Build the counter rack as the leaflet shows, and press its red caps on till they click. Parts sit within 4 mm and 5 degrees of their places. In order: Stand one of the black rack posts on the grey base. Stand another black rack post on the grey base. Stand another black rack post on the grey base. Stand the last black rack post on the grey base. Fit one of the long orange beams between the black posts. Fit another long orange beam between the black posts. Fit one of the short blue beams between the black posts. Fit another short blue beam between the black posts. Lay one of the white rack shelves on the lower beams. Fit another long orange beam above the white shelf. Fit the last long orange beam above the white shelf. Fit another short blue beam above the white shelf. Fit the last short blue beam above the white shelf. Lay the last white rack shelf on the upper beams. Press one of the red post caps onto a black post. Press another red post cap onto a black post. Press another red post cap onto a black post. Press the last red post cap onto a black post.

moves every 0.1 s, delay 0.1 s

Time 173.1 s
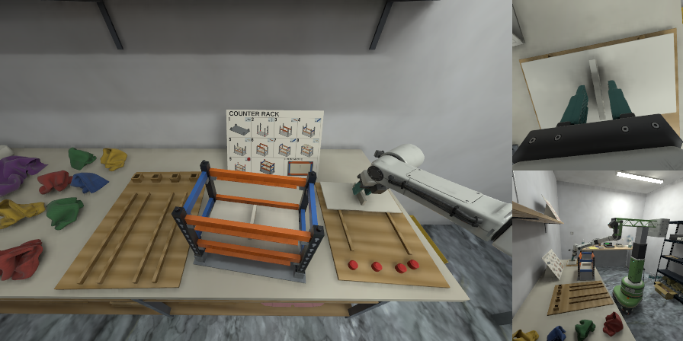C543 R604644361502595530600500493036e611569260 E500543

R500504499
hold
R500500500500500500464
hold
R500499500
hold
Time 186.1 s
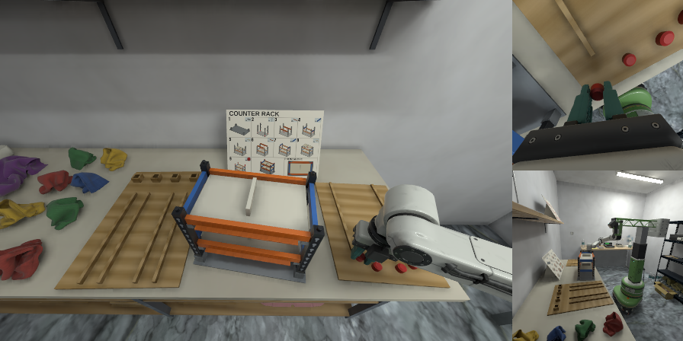C543 R572629297500600501590500456022e631562235 E500543

R483449508499498500500
R479450510
R475453512500498500500
R472456514500498500500e487472530
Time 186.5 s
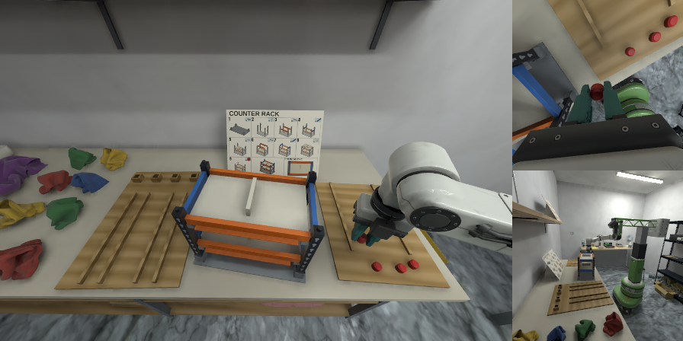C543 R563608301501600500591500459022e628551245 E500543

R468459516500498500500
R465462517500498500500
R462466518500497501500
R460468519500497501500
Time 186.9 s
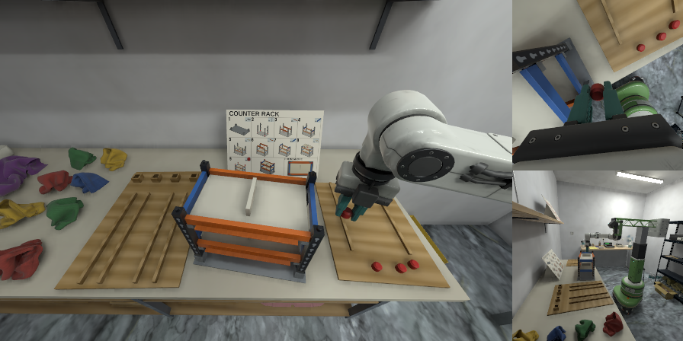C543 R549592308500600500593500462022e619540259 E500543

R458470519500497500500
R457472519500497500500e463477533
R456474520500497500500
R455476520
